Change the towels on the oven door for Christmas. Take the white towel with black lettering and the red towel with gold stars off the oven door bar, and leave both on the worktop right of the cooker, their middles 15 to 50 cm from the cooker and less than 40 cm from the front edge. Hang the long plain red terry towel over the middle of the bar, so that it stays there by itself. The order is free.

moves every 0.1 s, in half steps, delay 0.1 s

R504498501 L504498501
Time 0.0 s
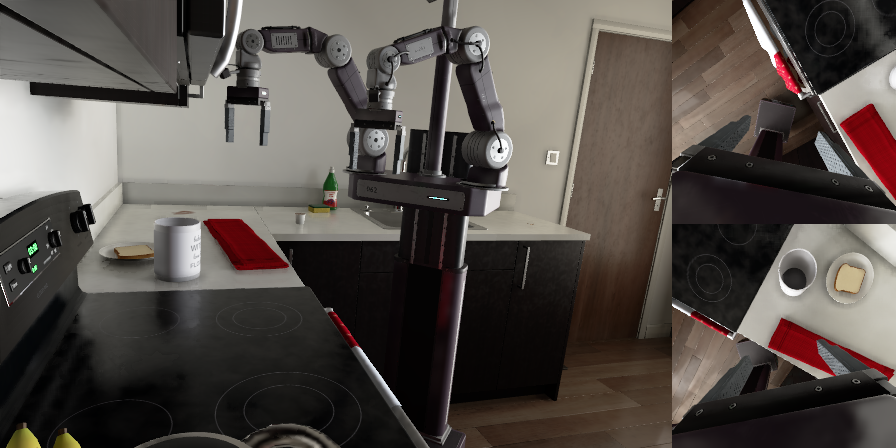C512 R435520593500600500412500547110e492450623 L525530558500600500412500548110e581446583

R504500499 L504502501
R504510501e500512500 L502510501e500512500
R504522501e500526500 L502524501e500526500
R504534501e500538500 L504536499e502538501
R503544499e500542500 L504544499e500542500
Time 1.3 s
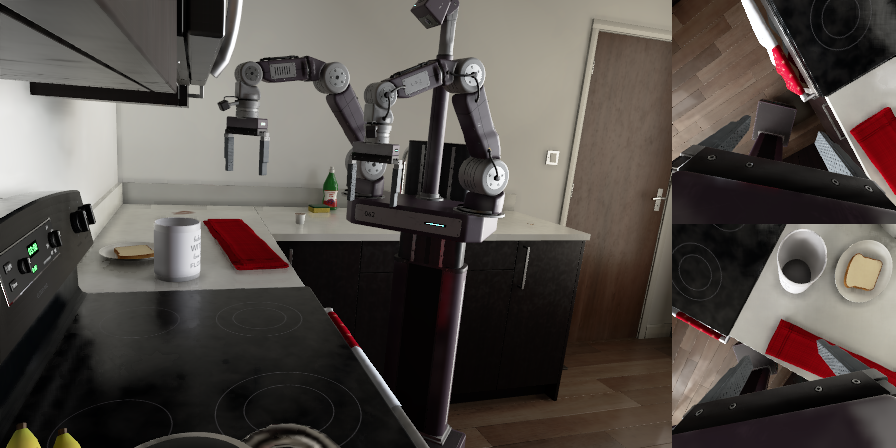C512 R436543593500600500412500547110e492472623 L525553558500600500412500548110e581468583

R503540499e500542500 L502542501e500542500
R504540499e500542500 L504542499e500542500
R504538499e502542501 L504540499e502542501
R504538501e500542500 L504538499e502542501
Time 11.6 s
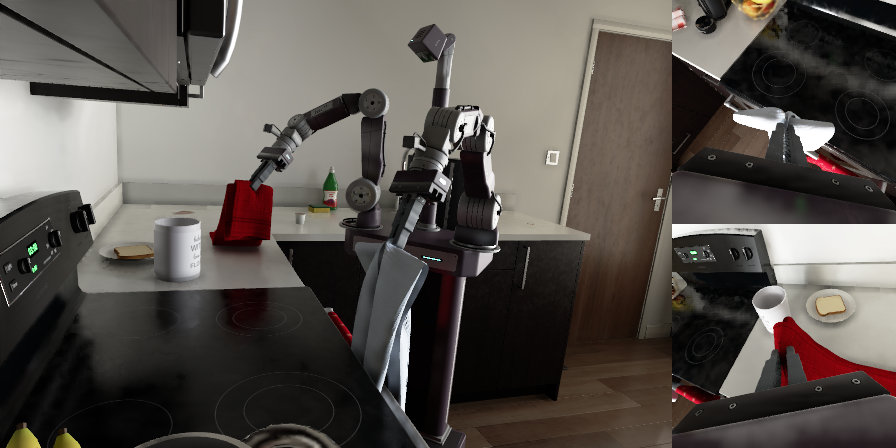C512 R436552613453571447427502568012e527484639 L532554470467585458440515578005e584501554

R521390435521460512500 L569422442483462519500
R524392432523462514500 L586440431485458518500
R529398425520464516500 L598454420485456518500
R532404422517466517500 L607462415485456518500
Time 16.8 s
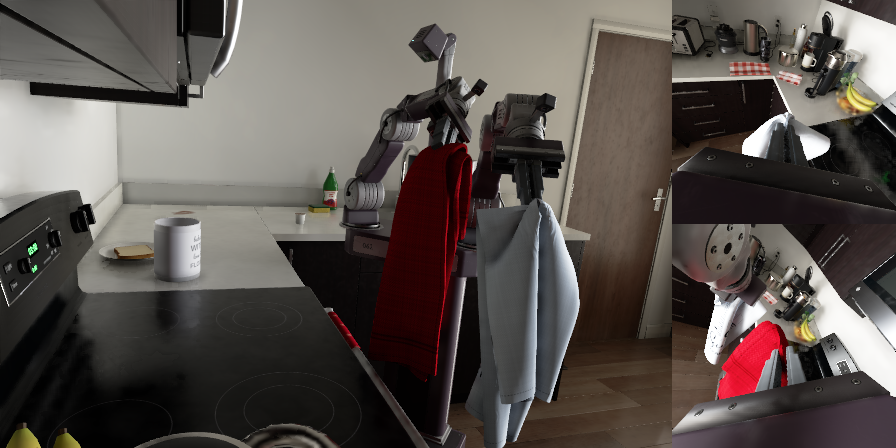C512 R551511486473545415436426481011e543499599 L578530433486558420402500518005e598501550

R489496500
R477496498
R458498494500498500500
R441498488
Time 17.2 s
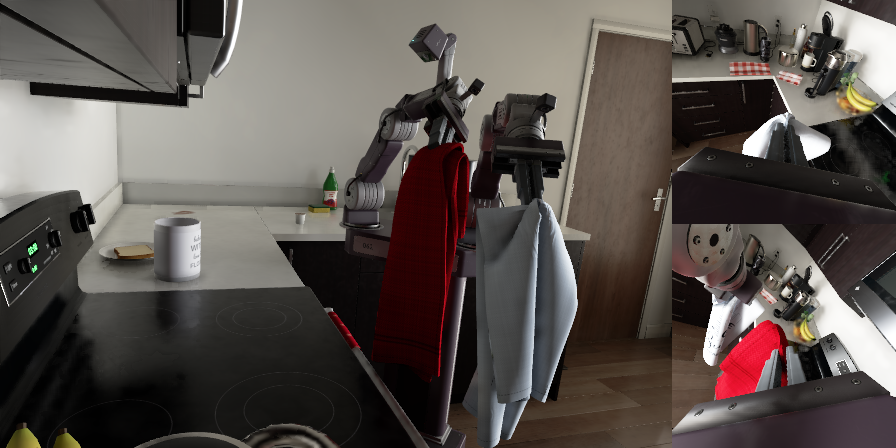C512 R548511485473545415436426481011e542499599 L578530433486558420402500518005e598501550

R426496482502500501500
R418498480
R414498478499500502500
R416496481
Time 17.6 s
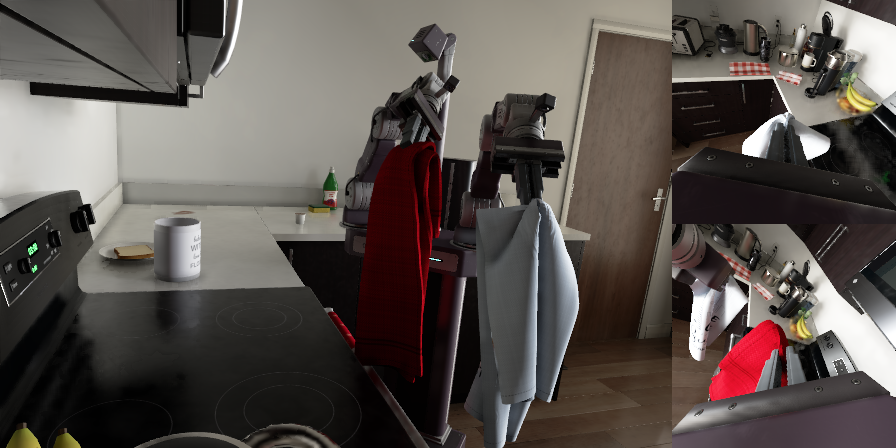C512 R530511480474547416436426479011e534499597 L578530433486558420402500518005e598501550

R423496483496500501500 L499496504
R433496485
R453496490495500502500
R470494496
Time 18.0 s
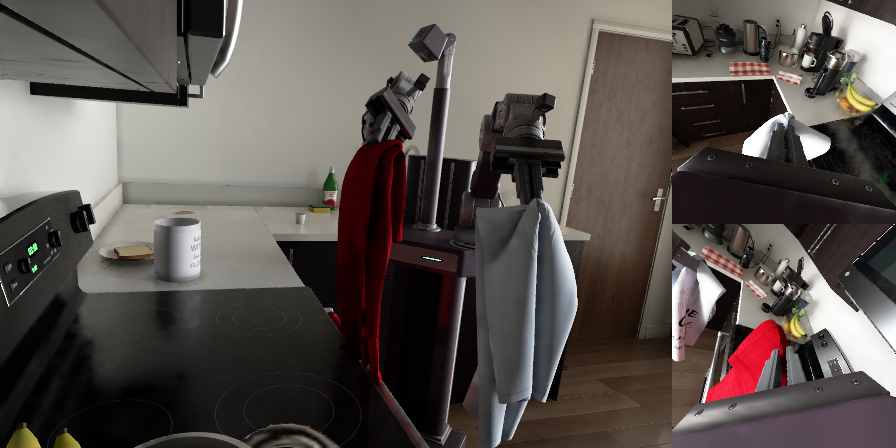C512 R516511476474545415436426480011e528499595 L577529433486558420402500518005e598501550

R485496501
hold
hold
hold
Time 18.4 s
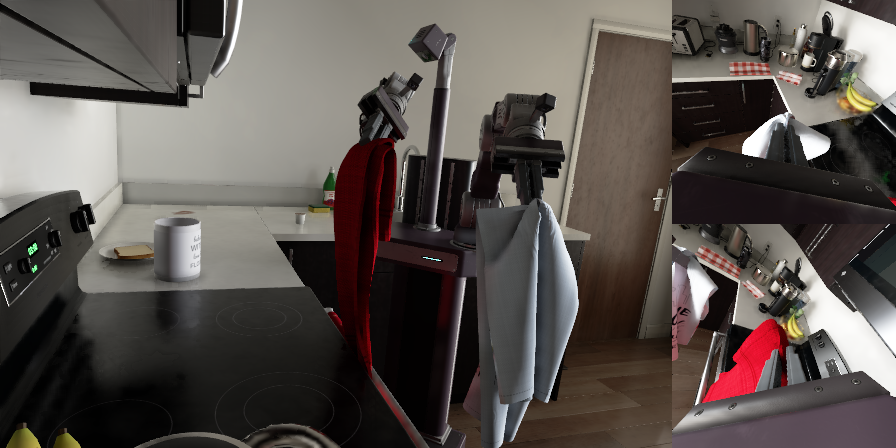C512 R515511475474544414436425481011e528499595 L578529433486558420402500518005e598501550

hold
hold
hold
hold
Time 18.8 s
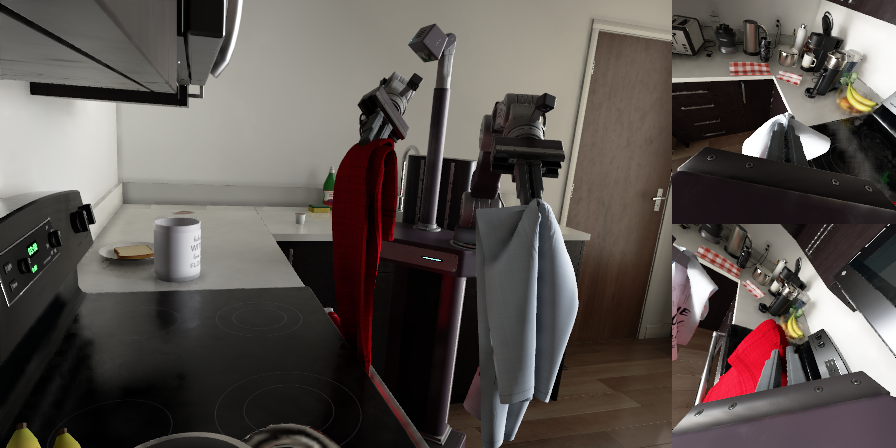C512 R515511475474544414436425481011e528499595 L578529433486558420402500518005e598501550

hold
hold
hold
hold
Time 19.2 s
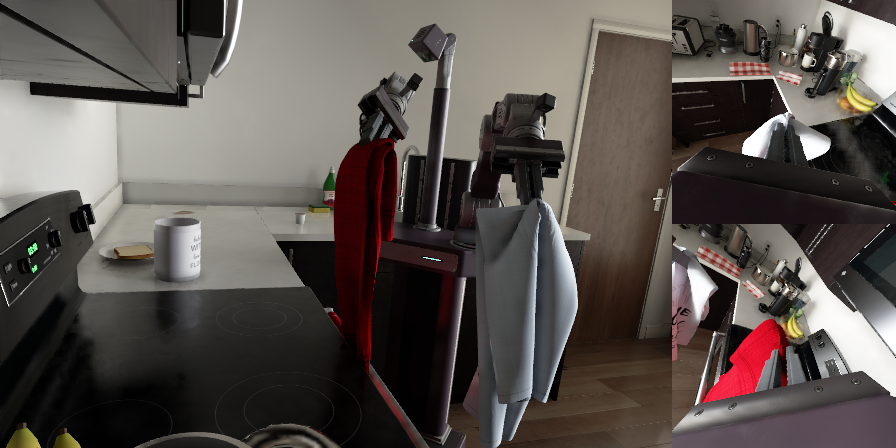C512 R515511475474544414436425481011e528499595 L578529433486558420402500518005e598501550

hold
hold
hold
hold
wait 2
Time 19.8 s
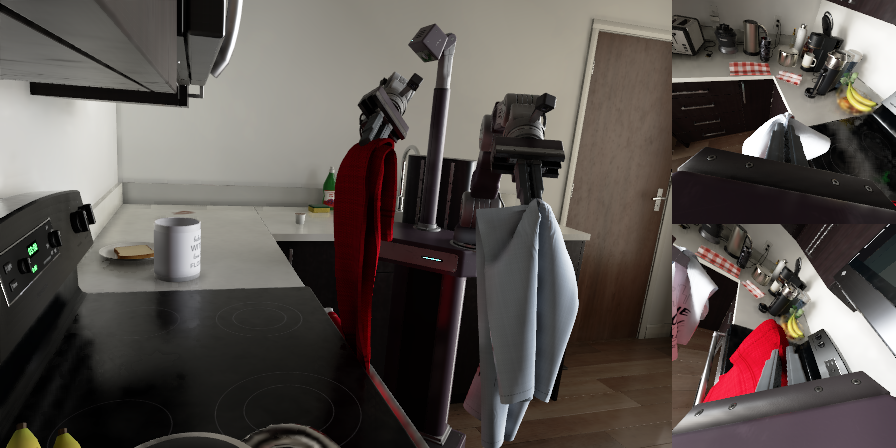C512 R515511475474544414436425481011e528499595 L578529433486558420402500518005e598501550

hold
hold
R495500502
R489504500
R485512499500502500500
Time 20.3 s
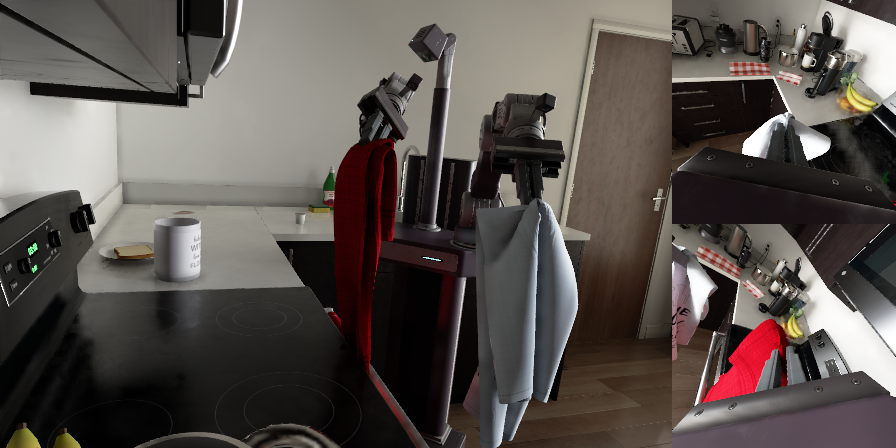C512 R514512475474544414436425481011e527499595 L578529433486558420402500518005e598501550

R485522499
R491534501
R501544504500502500500
R509552510501502498500
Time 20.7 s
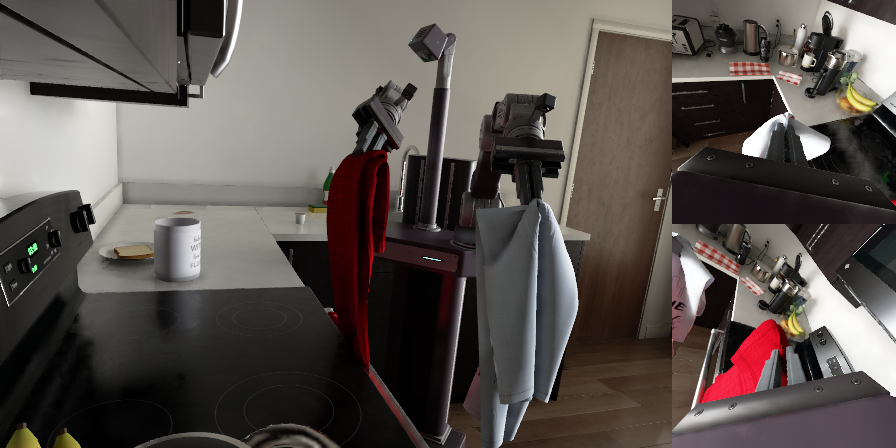C512 R512519474473545415436426481011e527499596 L577530433486558420402500518005e598501550

R518560510503500497500
R523570512506498496500
R529580514509500493500
R535586516513502492500
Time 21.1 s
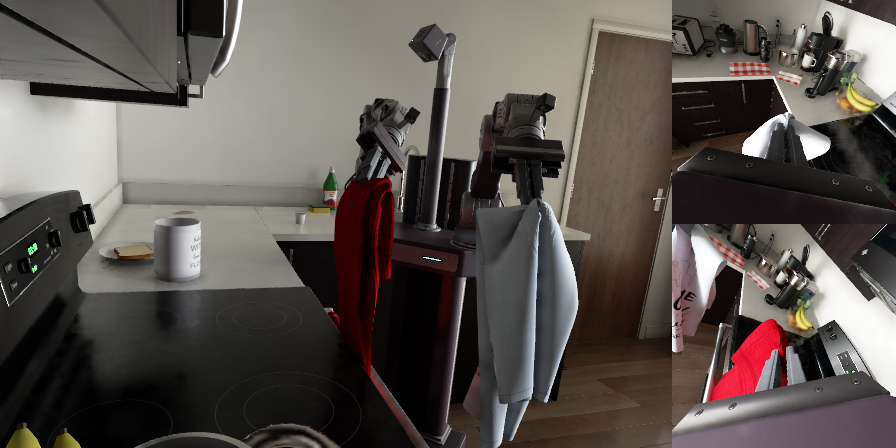C512 R516531476474548416434428479011e528498597 L578529433486558420402500518005e598501550

R539592516516502491500
R543596517516500491500
R548600519516500491500
R549604517515500493500
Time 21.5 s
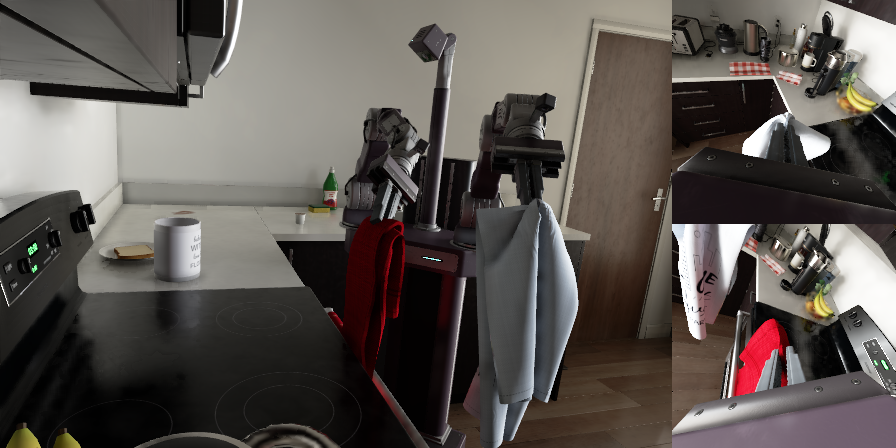C512 R526554479477559423429436472011e532501593 L578530433486558420402500518005e598501550

R550606515515500493500
R545608512515502493500
R540608506513504492500
R534610499511504493500
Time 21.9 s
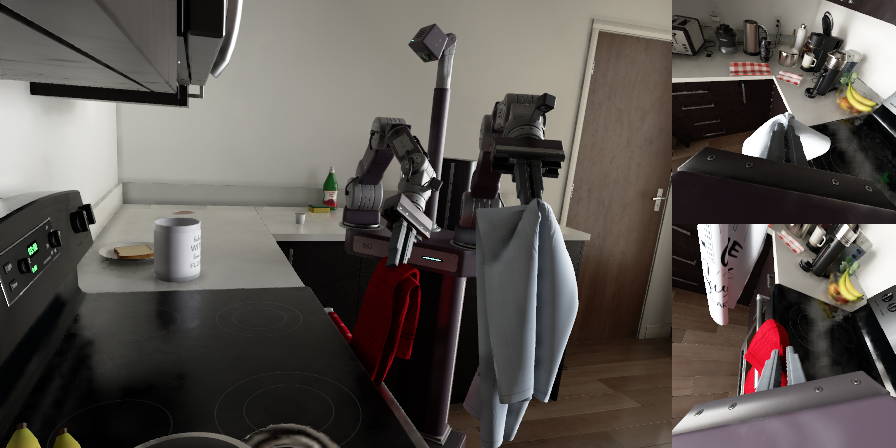C512 R535577480478568430425442467011e536508587 L578529433486558420402500518005e598501550

R531610496509504493500
R530608498509506493500
R534602501507506492500
R537598509506504494500
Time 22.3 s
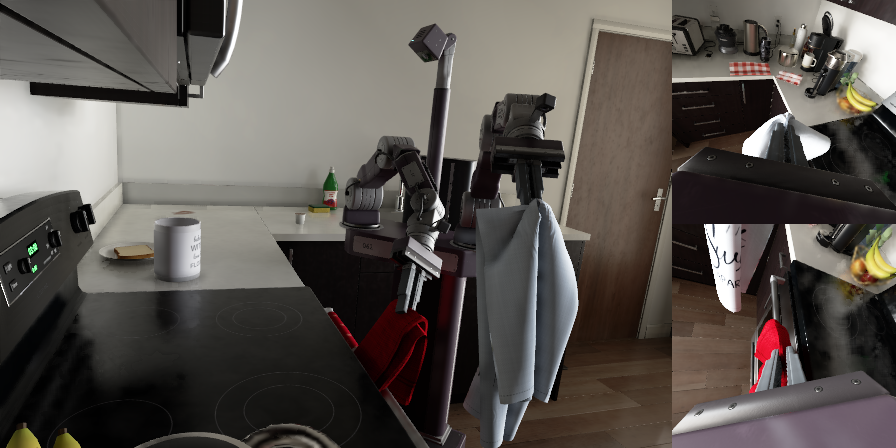C512 R541597479479573435422447466011e540518580 L577530433486558420402500518005e598501550

R538594513506504494500
R535594515505504493500
R530594513505506493500
R521592512503508492500
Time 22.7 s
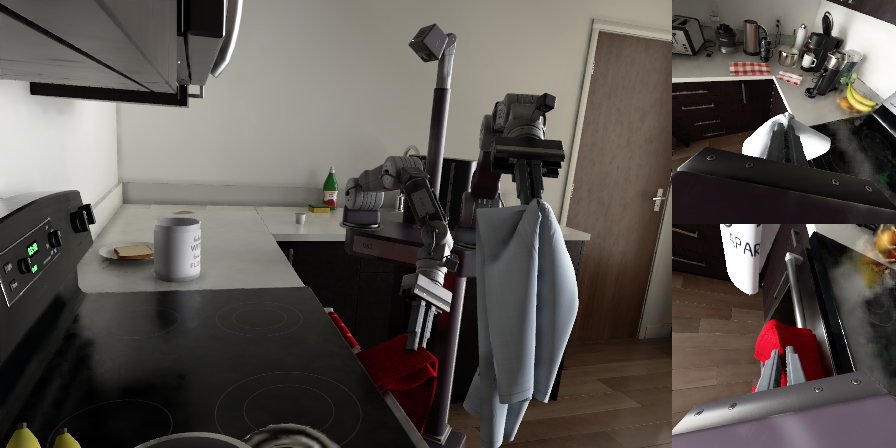C512 R549620481479577440418452467011e546535574 L578529433486558420402500518005e598501550

R514590509503508492500
R506582506500508494500
R502570505498508493500
R502548505498506495500
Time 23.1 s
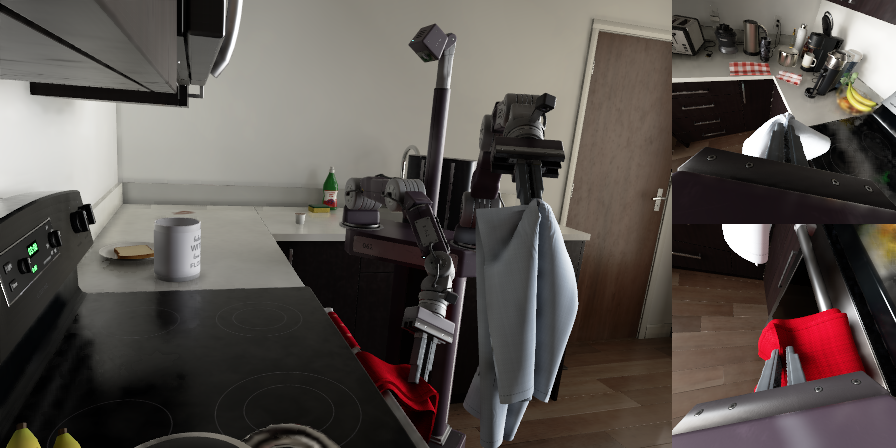C512 R551636482479578442415456472011e548546572 L578529433486558420402500518005e598501550

R501530504499504496500
R501512504
hold
R499498502
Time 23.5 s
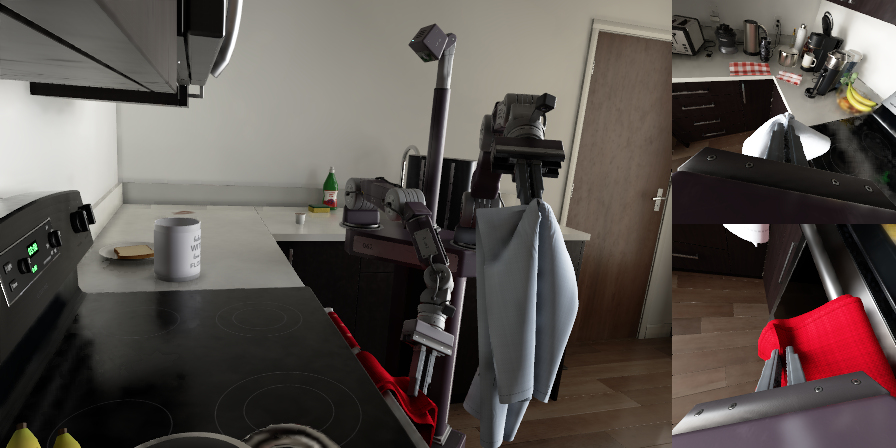C512 R551642482479578442413457474011e548552571 L578529433486558420402500518005e598501550

hold
hold
hold
hold
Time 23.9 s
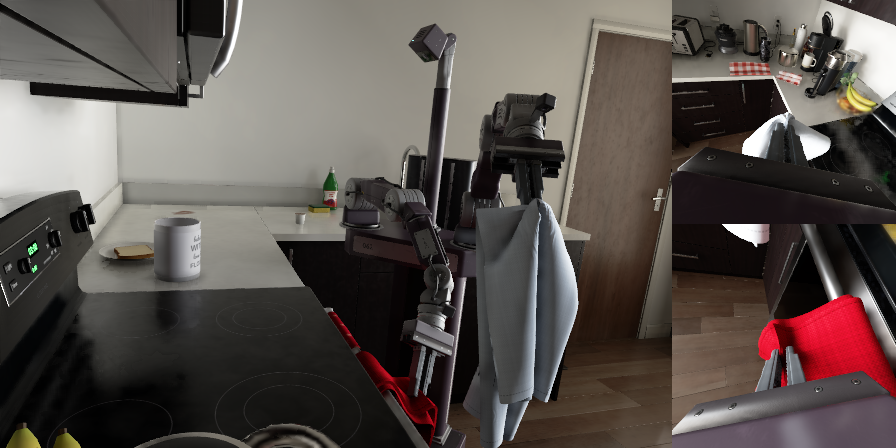C512 R551642482479579442413457474011e548552571 L578529433486558420402500518005e598501550

hold
R499498504501500498539
hold
hold
hold
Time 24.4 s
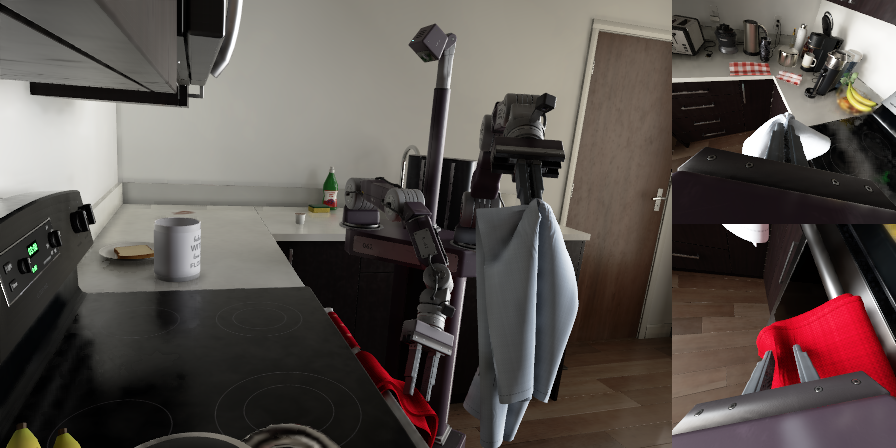C512 R551642482480579442413458474050e548552571 L578529433486558420402500518005e598501550

R501494504498500499509
R504488512500500500500
R512478521500500500507
R522460535502502501500
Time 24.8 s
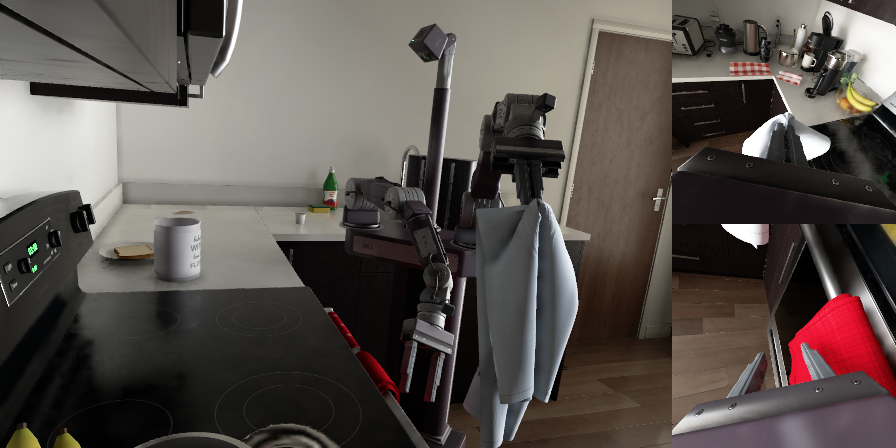C512 R552641483480579442413458474066e549549572 L578530433486558420402500518005e598501550

R526446547500504500500
R515430558500514494500
R496422566500528487500
R467416569502548477500
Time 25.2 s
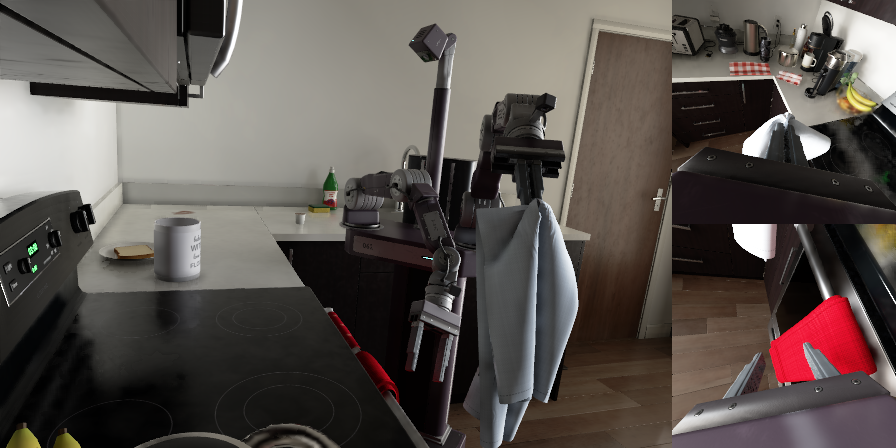C512 R556629492478579443410461480066e551531577 L578529433486558420402500518005e598501550

R441414570500566470500
R422416572500580464500
R409426576499590461500
R403448582501598460500
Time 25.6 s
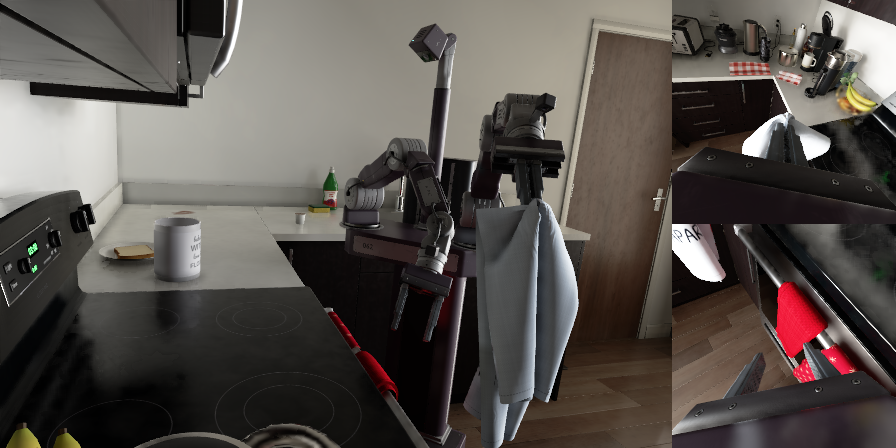C512 R544612506472585454405482525066e544512585 L578529433485558420402500518005e598501549

R402474586507600462500
R403504589509600467500
R411528585512592472500
R425544569512576479500
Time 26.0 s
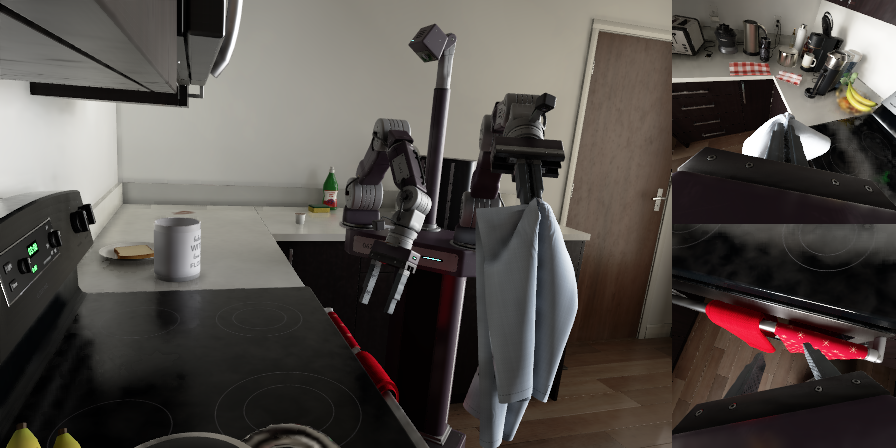C512 R524609523471593478441501581066e533506588 L578529433486558420402500518005e598501549

R443552548509554486500
R463554525505530493500
R479546512501512496500
R488532504501504498500
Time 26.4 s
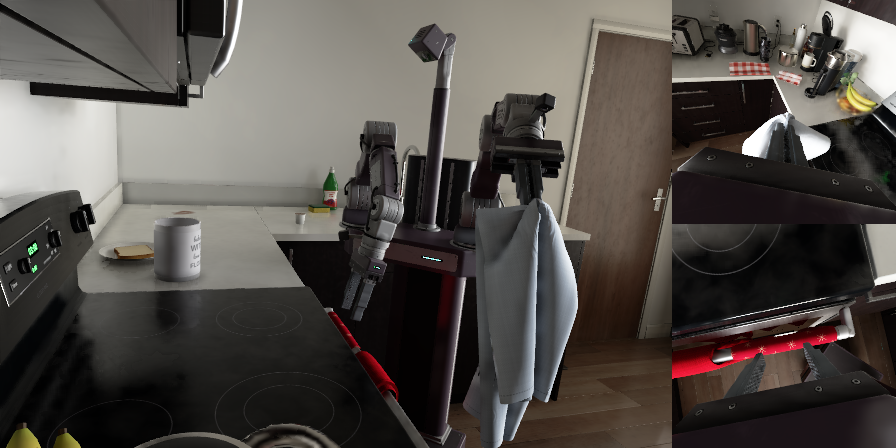C512 R514620531475597492471501596066e528511583 L577530433486558420402500518005e598501549

R493520502
hold
hold
hold
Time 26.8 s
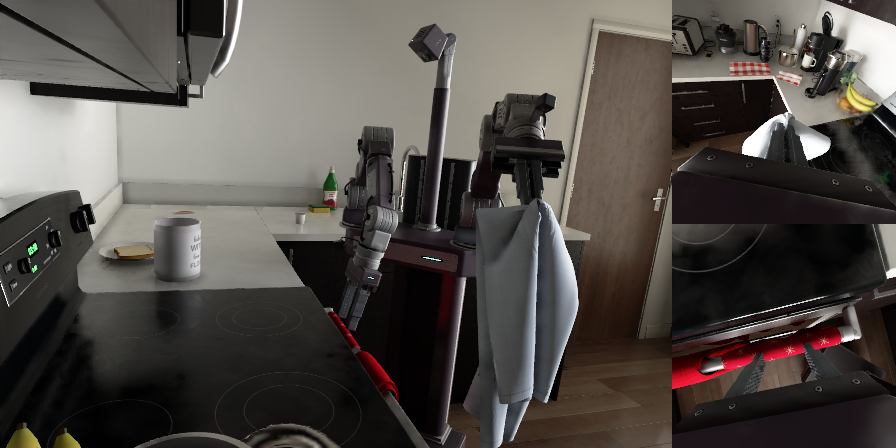C512 R513624531476597493472500596066e527513582 L578529433486558420402500518005e598501550

hold
hold
R499500502
hold
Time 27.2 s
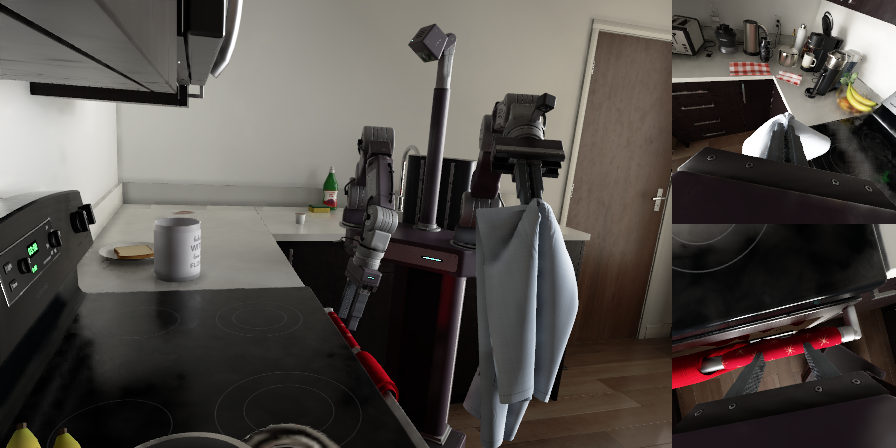C512 R513623531476597492472500596066e527512582 L578529433486558420402500518005e598501550

hold
R501498503
hold
R499498502
R497502501
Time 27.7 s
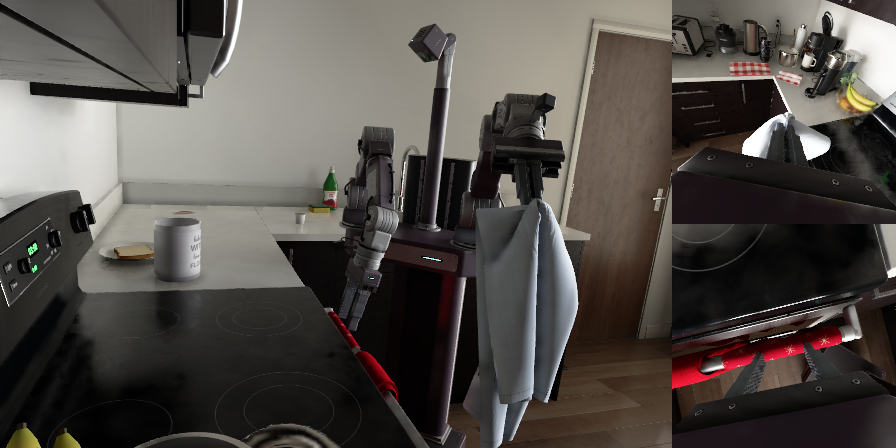C512 R513624531476597492472500596066e527513582 L578529433486558420402500518005e598501550

R496510501
R496516501
R495512502
R497506503
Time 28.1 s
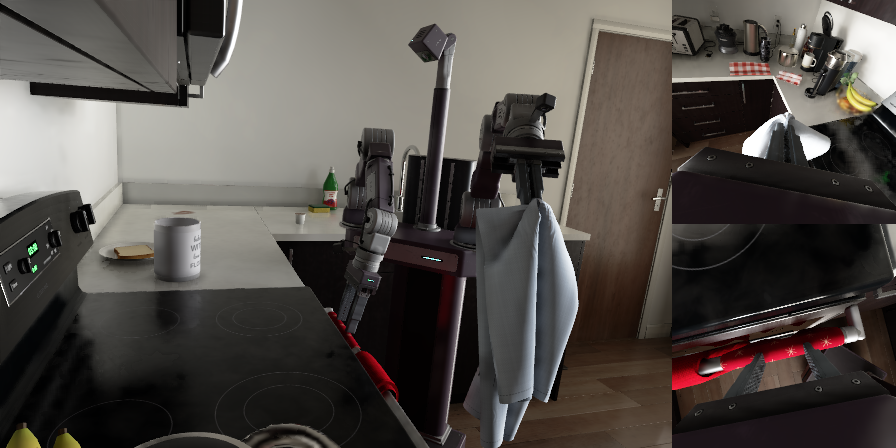C512 R512626531476597492472500596066e527514581 L578529433486558420402500518005e598501549

hold
hold
hold
R499504504
hold
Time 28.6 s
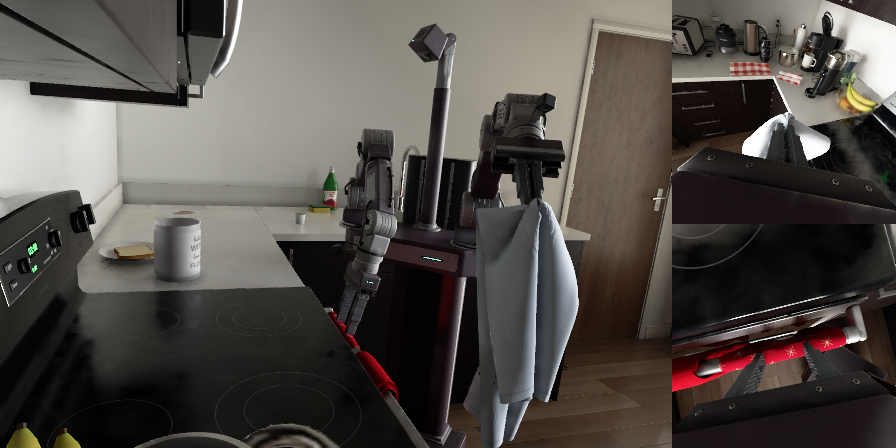C512 R512626531475597492472500596066e527514580 L578529433486558420402500518005e598501549

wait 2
R497504503500500500490
R497504503500500500490
R499502504500500500490
R499502504500500500490
R497504501500500500490
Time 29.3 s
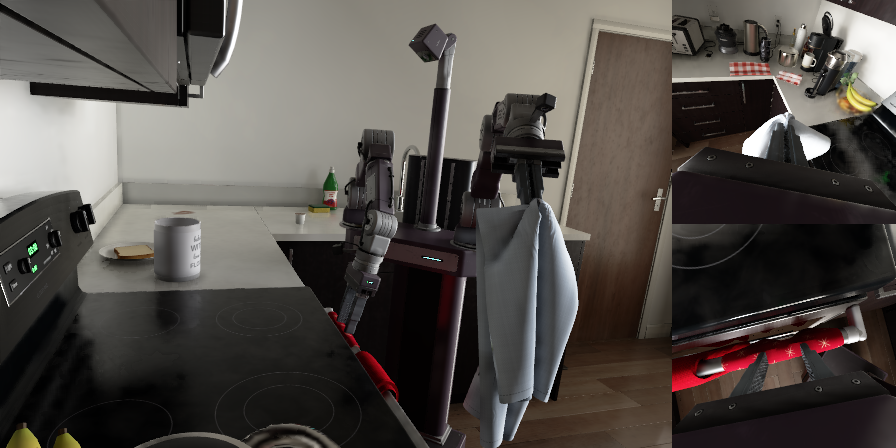C512 R512626531475597492472500596056e527514580 L578529433486558420402500518005e598501549

R497504503500500500490
R499502504
R499502504500500500490
R497504503500500500490
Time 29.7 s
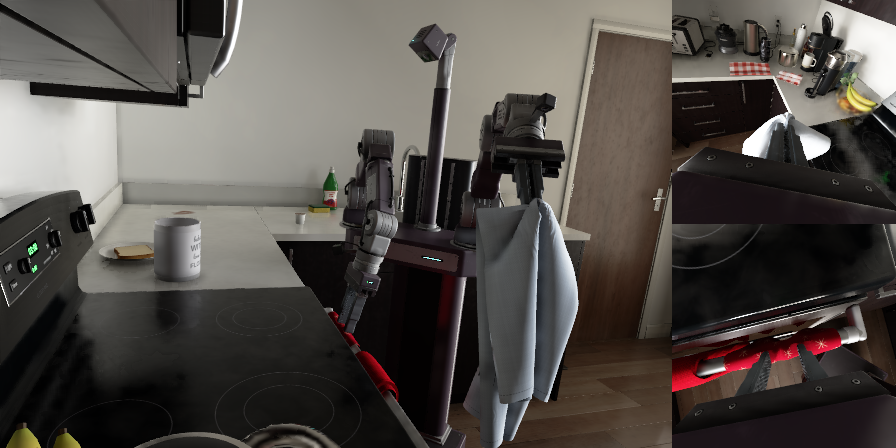C512 R512626531475597492472500596046e527515580 L578529433486558420402500518005e598501549

R497504503500500500490
R497504503500500500490
R499502504500500500490
R497502503500500500490
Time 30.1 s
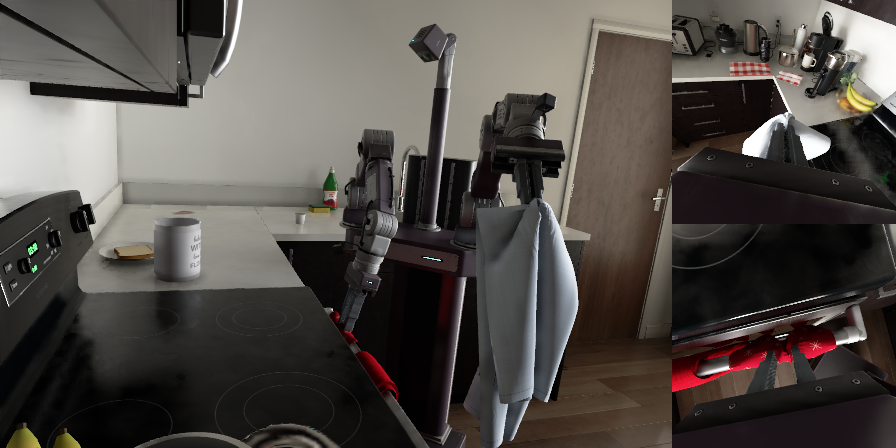C512 R512626531475597492472500596027e527515580 L578529433486558420402500518005e598501549

R497504501500500500490
R497504503500500500491
R499502504500498500492
R497502503500500500495
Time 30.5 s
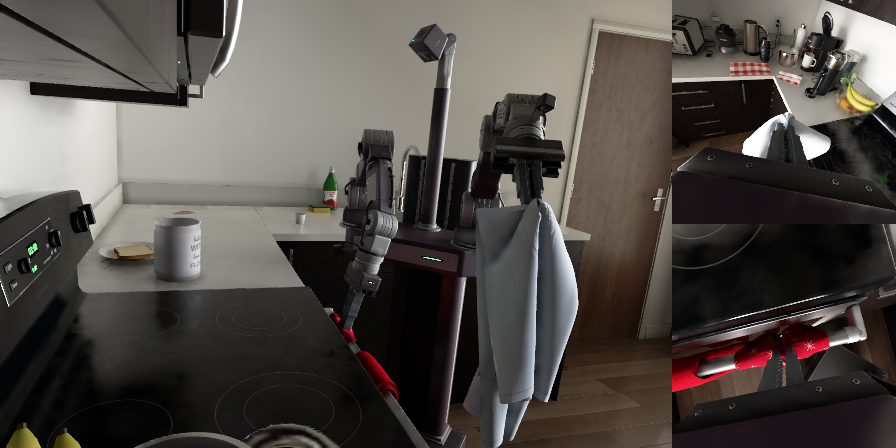C512 R512626531475596492472500596008e527514580 L578529433486558420402500518005e598501549

hold
R497504503
hold
R499502504
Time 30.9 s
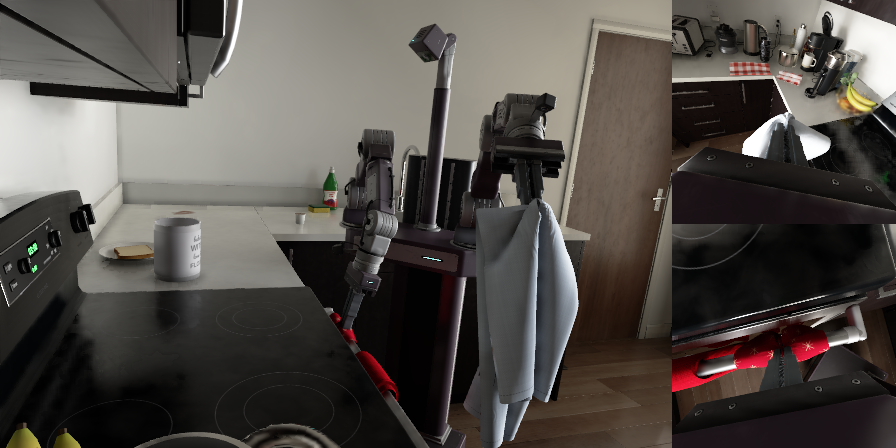C512 R512626531475596492472500596005e527515580 L578529433486558420402500518005e598501549

hold
hold
hold
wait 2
R497488503
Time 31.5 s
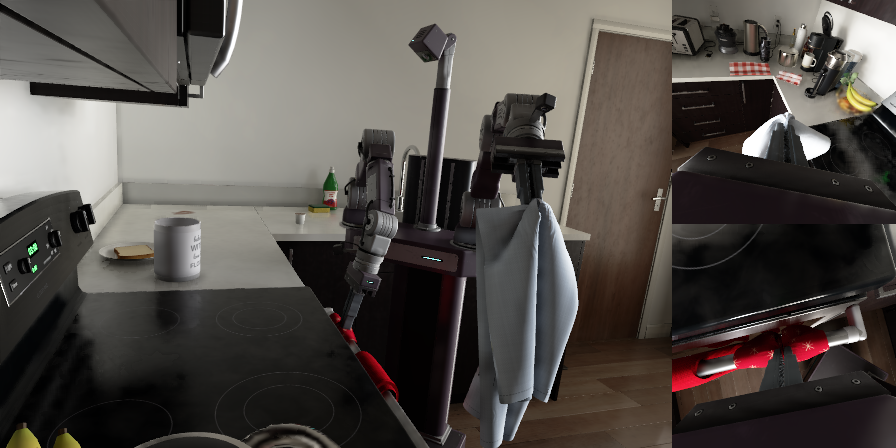C512 R512626531475596492472500596005e527514580 L578529433486558420402500518005e598501549

R495474502
R495448502
R495424502
R493400502498498499500
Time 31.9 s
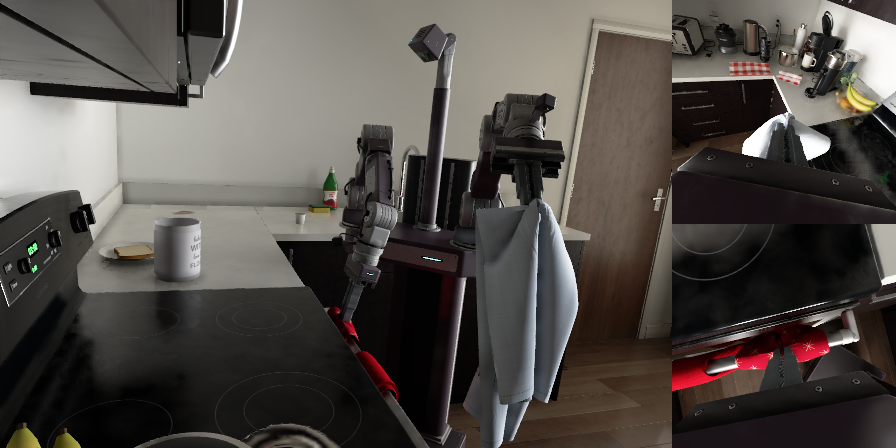C512 R512617531475596492472501596005e526509585 L577530432486558420402500518005e598501550

R491384501496498501500
R491372501492498499500
R493368502487498500500
R495364502481498500500
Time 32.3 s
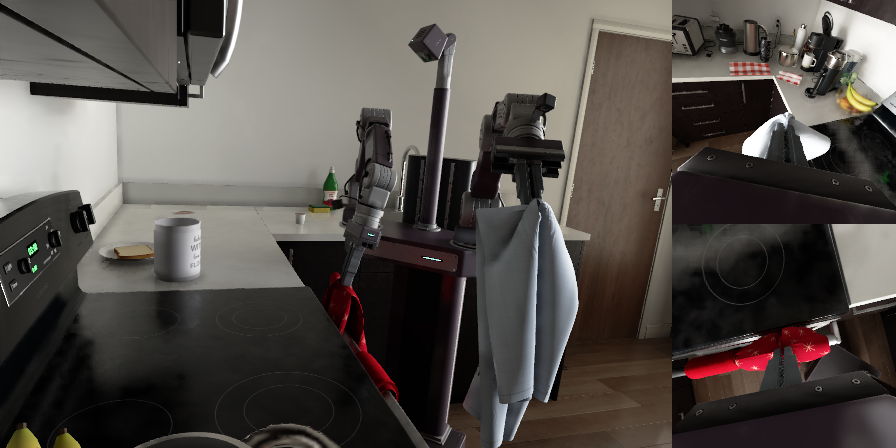C512 R510595530476596487471506595005e525500594 L578529433486558420402500518005e598501550

R493362502479498499500
R490362505477500498500
R481368510477500500500
R467378522478504501500
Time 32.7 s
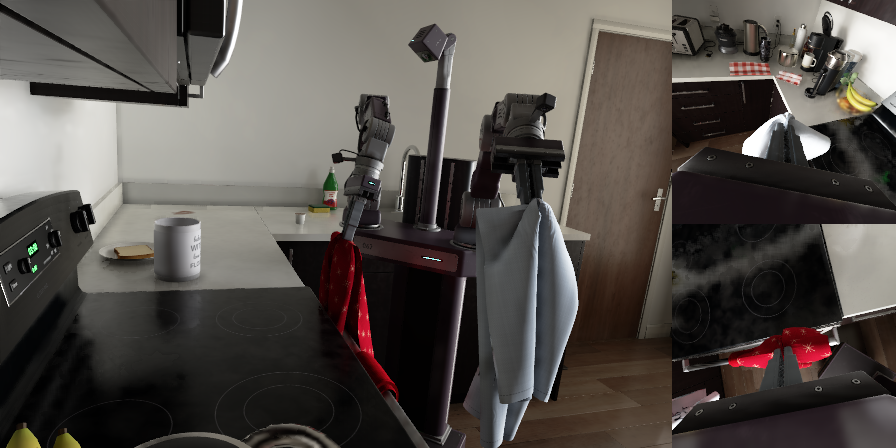C512 R508563531477592470470523593005e524488615 L578529433486558420402500518005e598501549

R449390535483510500500
R428404549487516502500
R411416560489522502500
R403420565488526504500
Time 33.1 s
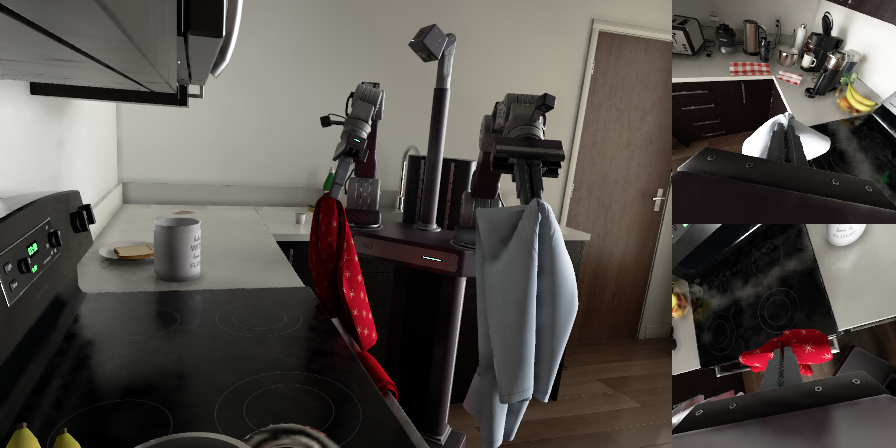C512 R495542540473589462479533592005e522485629 L577529433485558420402500518005e598501549

R399422568490528505500
R401424571490528505500
R402428574490530505500
R404440581491532507500
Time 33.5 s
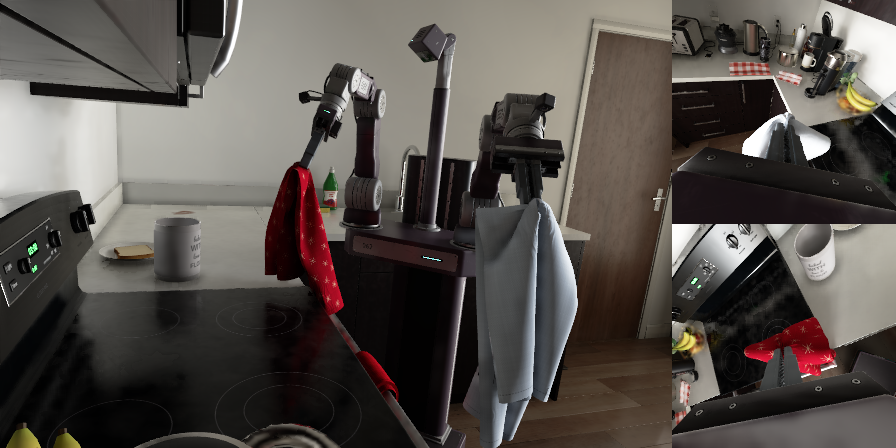C512 R475527554464585461496540591005e523484638 L577529433485558420402500518005e598501549

R409456591495532507500
R414476605500532506500
R419490616503534503500
R422500625504536501500
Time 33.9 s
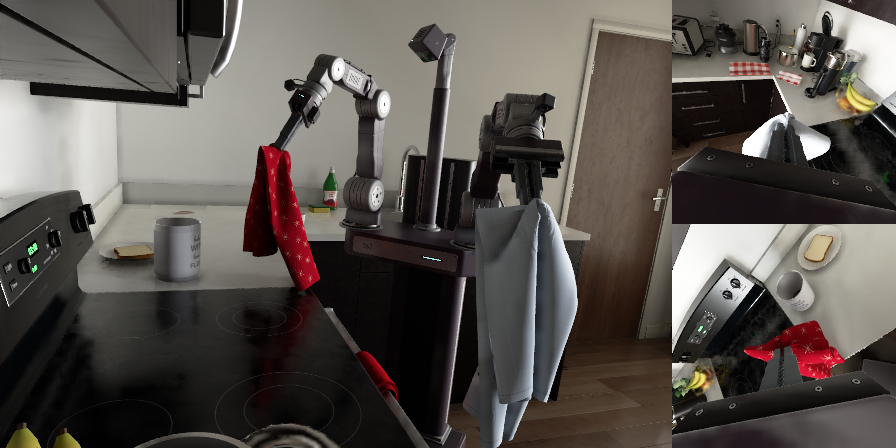C512 R457521574454583468514543589005e527484643 L577529433486558420402500518005e598501549

R423506628504538501500
R424508630506540502500
R425510628506540500500
R428512627507540498500
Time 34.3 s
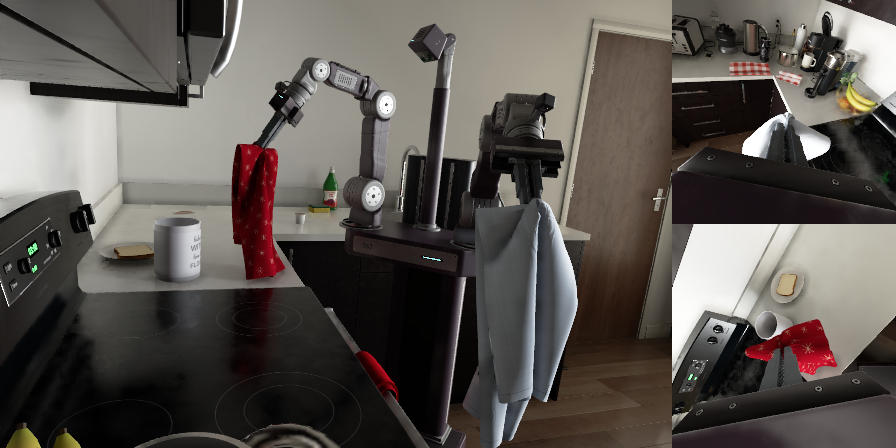C512 R442522600448583483537541584005e530484642 L577529433486558420402500518005e598501549

R430518626505538498500
R437534620506534496500
R446554612507528492500
R460578602508524490500
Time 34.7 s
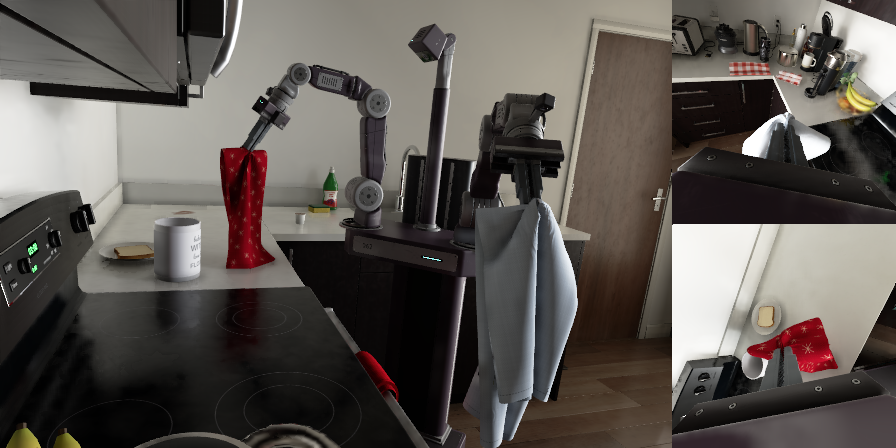C512 R429528624449586497557536574005e524484639 L577529433486558420402500518005e598501549

R469596595507520487500
R475608589505516485500
R476612585503516484500
R476616585501516485500
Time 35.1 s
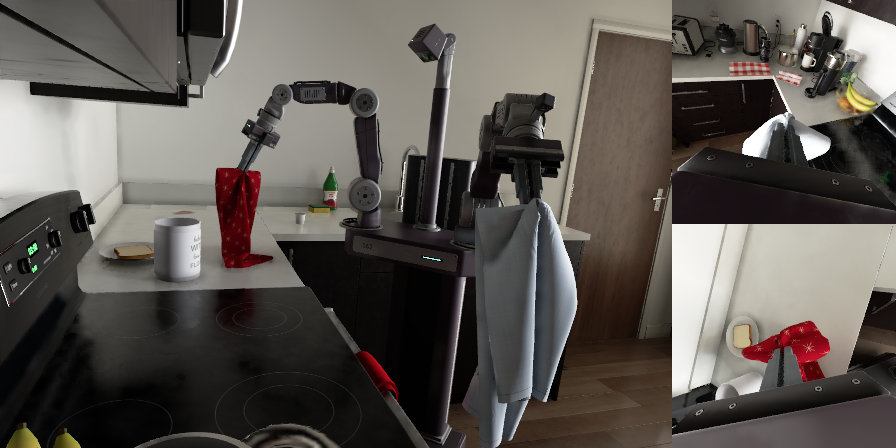C512 R423549642458590505568528567005e515485639 L577529433486558420402500518005e598501549

R479616584501514485500
R480614582500512487500
R480612580500512489500
R481610572499510491500
